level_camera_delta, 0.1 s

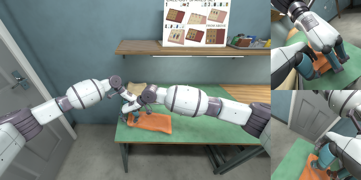R -37 564 417, 0 100 0, -99 0 13, 45, tips 21 25 153, 30 91 155, 6 91 155. L -26 566 504, 0 100 0, -99 0 14, 45, tips 21 -25 153, 30 -91 155, 6 -91 155. Base. Head 0 37. Camera 1403, 0 60 80, 100 0 0

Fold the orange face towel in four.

R500487501500500500501t500500500i500499500m500499500 L499488500500500500501t500500500m500500500 B500500500
